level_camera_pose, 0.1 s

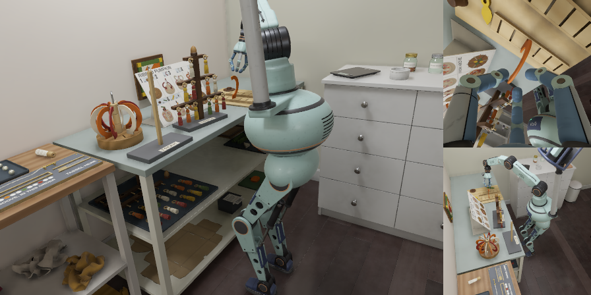R 62 337 1852, -30 93 -22, 82 14 -56, 30, tips 0 -23 147, 20 11 147, -20 12 147. Base. Camera 1283, -3 40 92, 100 7 0
R516584713470593478582514444030t500500500i500500500m500500500 B500500500

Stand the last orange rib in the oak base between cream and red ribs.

R515586713469593479581514444030t500501500
